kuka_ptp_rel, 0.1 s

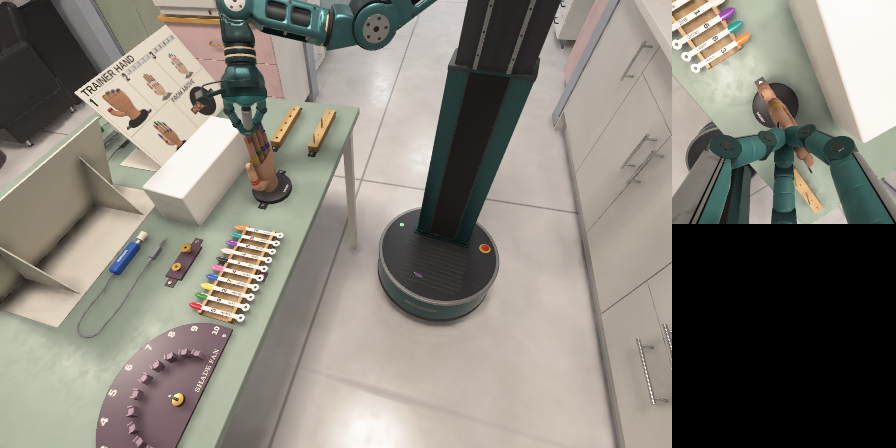R joints 59 51 59 35 -101 89, 428 -473 1096, 3 -22 -97, -79 -60 11, 0, tips 0 -6 151, 7 4 153, -6 3 151. Torso joints 826. Base. Camera 922 9 1556, -54 -30 -79, -41 91 -7

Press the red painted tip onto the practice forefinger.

PTP_REL {A1 0.10, A2 -0.08, A3 0.52, A4 0.07, A5 -0.38, A6 0.16}
GRIP(9.2)
